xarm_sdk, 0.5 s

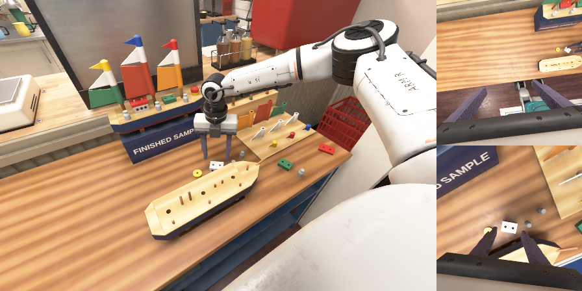R 516 -274 71, -1 0 -100, -59 -81 1, 67. L 434 270 516, 0 0 -100, 0 -100 0, 128. Base. Head -32 44. Camera 140 -44 547, 61 -38 -70, -53 -85 0
right.set_servo_cartesian([516.1, -274.1, 70.8, 179.6, 0.5, -35.9])
right.set_gripper_position(448)
left.set_servo_cartesian([433.8, 269.7, 516.5, 180.0, 0.0, 0.1])
left.set_gripper_position(850)
base.move(0.0, 0.0, 0.0)
head.move(-32.2, 44.0)

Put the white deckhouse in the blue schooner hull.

right.set_servo_cartesian([518.2, -274.3, 43.5, 179.9, 0.2, -38.3])
left.set_servo_cartesian([433.3, 269.9, 516.5, 179.9, 0.0, 0.1])
head.move(-32.1, 43.9)
